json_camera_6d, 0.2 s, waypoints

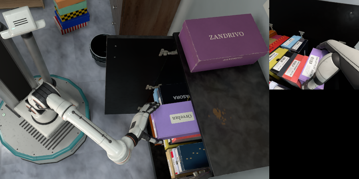R 114 177 1239, 82 11 57, -15 -91 39, 136, tips 23 -17 173, 31 154 173, 6 153 175, -17 159 166, -39 148 145. Base. Camera 1983, 12 -40 -91
{"arm": {"position": [0.114, 0.177, 1.239], "rotation": [-0.557, 0.405, 0.725, -0.149, -0.907, 0.393], "gripper": 0.136, "thumb": [0.023, -0.017, 0.173], "index": [0.031, 0.154, 0.173], "middle": [0.006, 0.153, 0.175], "ring": [-0.017, 0.159, 0.166], "little": [-0.039, 0.148, 0.145]}, "base": [0.000, 0.000, 0.000]}

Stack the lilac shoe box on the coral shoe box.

{"arm": {"position": [0.144, 0.169, 1.247], "rotation": [-0.528, 0.422, 0.737, -0.178, -0.904, 0.389], "gripper": 0.135, "thumb": [0.016, 0.009, 0.176], "index": [0.028, 0.122, 0.180], "middle": [0.005, 0.143, 0.176], "ring": [-0.015, 0.148, 0.170], "little": [-0.038, 0.149, 0.145]}, "base": [0.000, 0.000, -0.001]}
